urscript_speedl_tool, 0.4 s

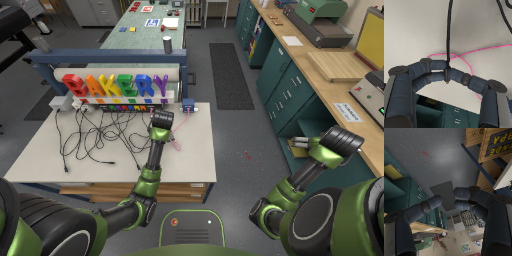R 485 585 319, -12 86 49, -98 -19 11, 18, tips 0 -18 130, 12 17 130, -12 17 130. L -124 672 414, 7 100 -1, -38 4 92, 2, tips 0 8 125, 12 -11 130, -12 -11 131. Base. Head 0 55. Camera 760, 0 82 57, 100 0 0

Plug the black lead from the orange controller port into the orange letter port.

speedl(in_tool([0.000, 0.000, 0.000, 0.00, 0.00, 0.00]), a=5) # right
rq_move(219) # right
set_thumb([0.000, 0.000, 0.000]) # right
set_index([0.000, 0.000, 0.000]) # right
set_middle([0.000, 0.000, 0.000]) # right
speedl(in_tool([0.140, 0.214, -0.051, 0.01, 0.00, -0.79]), a=5) # left
rq_move(255) # left
set_thumb([0.000, 0.000, 0.000]) # left
set_index([0.000, 0.000, 0.000]) # left
set_middle([0.000, 0.000, 0.000]) # left
set_base([0.000, 0.000, 0.000])
set_head([0.00, 0.00])
